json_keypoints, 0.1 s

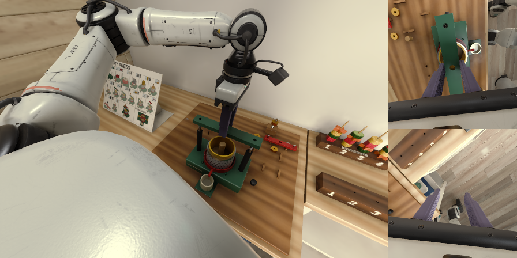R 490 -279 205, 0 0 -100, -50 -87 0, 60. L 420 218 235, 0 0 -100, -97 -25 0, 36. Base. Head 46 45. Camera 127 59 550, 49 51 -71, 72 -69 0
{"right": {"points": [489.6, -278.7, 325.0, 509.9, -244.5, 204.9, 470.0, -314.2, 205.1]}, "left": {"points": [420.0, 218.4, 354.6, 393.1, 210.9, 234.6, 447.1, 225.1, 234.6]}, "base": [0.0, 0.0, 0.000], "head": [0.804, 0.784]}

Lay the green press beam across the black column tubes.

{"right": {"points": [489.4, -278.7, 325.1, 509.6, -244.4, 205.0, 469.8, -314.0, 205.2]}, "left": {"points": [419.4, 217.9, 350.0, 399.2, 212.2, 230.0, 439.8, 222.9, 230.0]}, "head": [0.803, 0.782]}
